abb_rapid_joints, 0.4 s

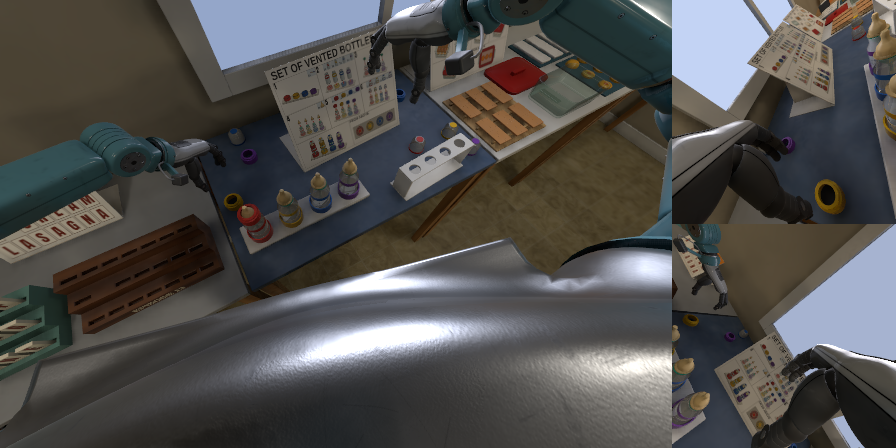R joints 73 63 -58 125 64 -68 25, 475 -223 372, 20 -4 -98, 83 53 15, 84, tips 16 -3 124, 21 96 126, 4 96 125. L joints 69 48 -87 92 59 -41 24, 537 208 152, 0 0 -100, -87 50 0, 68, tips 15 -5 125, 22 -88 126, 4 -88 125. Torso joints 411. Base. Camera 96 -15 645, 41 -10 -91, -25 -97 0
T_ROB_R: MoveAbsJ [73.1,63.0,-58.1,124.6,63.7,-68.4,25.4], vmax, fine, tool0;
T_ROB_R: g_MoveTo 83.7;
T_ROB_R: Set_thumb [15.5,-2.8,124.5];
T_ROB_R: Set_index [21.1,95.7,125.8];
T_ROB_R: Set_middle [4.1,96.1,125.4];
T_ROB_L: MoveAbsJ [69.4,47.9,-86.9,91.8,58.8,-40.7,23.6], vmax, fine, tool0;
T_ROB_L: g_MoveTo 68.3;
T_ROB_L: Set_thumb [15.3,-5.0,124.9];
T_ROB_L: Set_index [21.6,-88.2,125.8];
T_ROB_L: Set_middle [4.3,-88.4,125.4];
Set_torso [411.3];
Set_base [0.0,0.0,0.0];

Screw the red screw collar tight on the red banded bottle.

T_ROB_R: MoveAbsJ [70.0,55.1,-63.2,133.1,44.6,-58.1,16.8], vmax, fine, tool0;
T_ROB_R: g_MoveTo 84.1;
T_ROB_R: Set_index [21.1,95.1,125.6];
T_ROB_R: Set_middle [4.2,95.9,125.3];
T_ROB_L: MoveAbsJ [69.4,48.0,-86.8,91.9,58.8,-40.8,23.6], vmax, fine, tool0;
T_ROB_L: g_MoveTo 68.4;
T_ROB_L: Set_thumb [15.3,-5.1,124.9];
T_ROB_L: Set_index [21.2,-87.7,125.8];
T_ROB_L: Set_middle [4.3,-89.1,125.4];
